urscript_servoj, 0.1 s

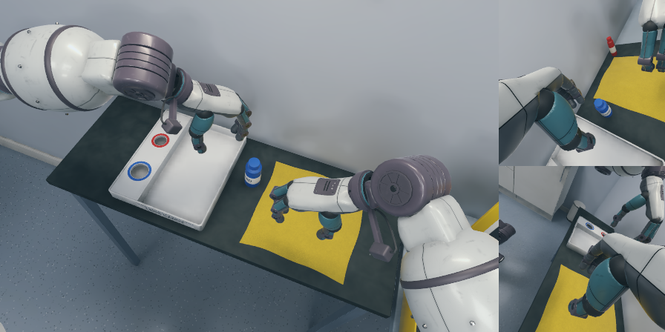R joints 121 68 -71 114 119 -76 -43, 614 -245 160, 0 0 -100, 3 100 0, 68, tips 22 14 154, 30 102 155, 6 103 154. L joints 128 38 -73 115 74 -78 42, 698 -12 202, 0 1 -100, -82 58 1, 68, tips 22 -14 154, 30 -102 155, 6 -102 154. Torso joints 275. Base. Camera 314 -240 777, 51 20 -84, 43 -90 4
servoj([2.1202, 1.1939, -1.2425, 1.9935, 2.0743, -1.3260, -0.7437]) # right
rq_move(109) # right
set_thumb([0.022, 0.014, 0.154]) # right
set_index([0.030, 0.102, 0.155]) # right
set_middle([0.006, 0.103, 0.154]) # right
servoj([2.2304, 0.6630, -1.2762, 2.0104, 1.2911, -1.3672, 0.7393]) # left
rq_move(109) # left
set_thumb([0.022, -0.014, 0.154]) # left
set_index([0.030, -0.102, 0.155]) # left
set_middle([0.006, -0.102, 0.154]) # left
set_torso([0.275])
set_base([0.000, 0.000, 0.0000])

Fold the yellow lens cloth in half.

servoj([2.1071, 1.1822, -1.2491, 1.9742, 2.0730, -1.3275, -0.7794]) # right
rq_move(118) # right
set_thumb([0.022, 0.015, 0.153]) # right
set_index([0.030, 0.099, 0.155]) # right
set_middle([0.006, 0.099, 0.154]) # right
servoj([2.1835, 0.5592, -1.2910, 1.8831, 1.3326, -1.2547, 0.5167]) # left
rq_move(119) # left
set_thumb([0.022, -0.015, 0.153]) # left
set_index([0.030, -0.099, 0.155]) # left
set_middle([0.006, -0.099, 0.154]) # left
set_base([0.000, 0.000, 0.0001])
